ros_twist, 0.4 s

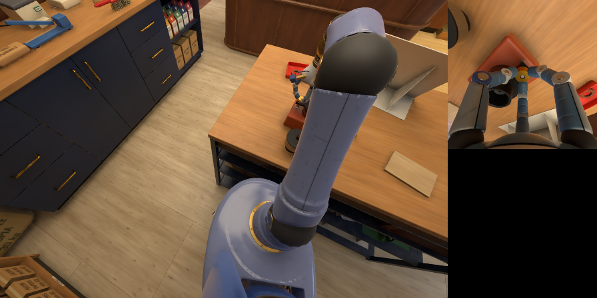R 545 -89 132, 0 0 -100, 100 -10 0, 19, tips 0 -17 146, 15 9 146, -14 9 146. Base. Head 8 62. Camera 4 160 628, 47 6 -88, 14 -99 0

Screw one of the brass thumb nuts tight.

twist: {linear: {x: 0.002, y: 0.000, z: 0.000}, angular: {x: 0.00, y: 0.00, z: -0.53}}
gripper: {position: 0.004}
thumb: {thumb_x: 0.000, thumb_y: 0.000, thumb_z: 0.000}
index: {index_x: 0.000, index_y: 0.000, index_z: 0.000}
middle: {middle_x: 0.000, middle_y: 0.000, middle_z: 0.000}
cmd_vel: {linear: {x: 0.000, y: 0.000}, angular: {z: 0.000}}
head: {pan: 0.00, tilt: 0.00}
